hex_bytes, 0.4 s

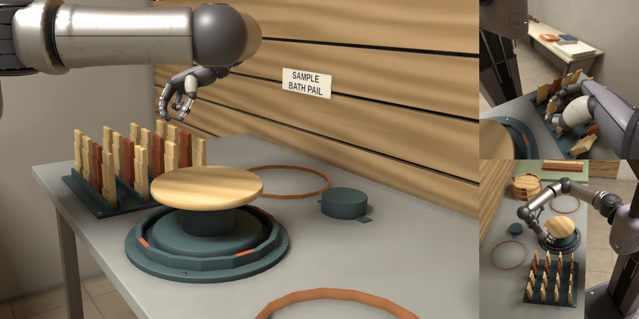R -128 197 944, -24 82 -52, -87 6 49, 22, tips 13 22 105, 20 57 106, 6 57 105, -8 34 56. Base. Camera 380, 0 29 96, 100 0 0

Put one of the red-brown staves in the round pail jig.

712B767AD98141908EB8F800800800800800800800800800800800800800800800
